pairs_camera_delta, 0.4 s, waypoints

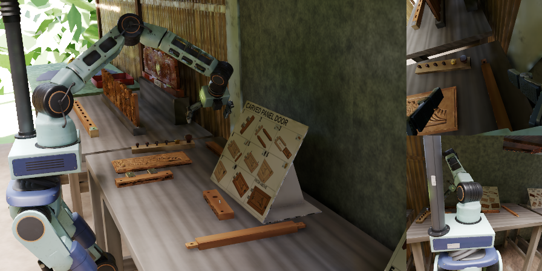R 14 -66 2267, -18 53 83, 95 -14 29, 138. Base. Camera 686, -5 -96 -26

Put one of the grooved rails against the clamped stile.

position x=+19 y=+30 z=+12 rotation rx=+0.0 ry=+0.1 rz=+0.0 grip=-40
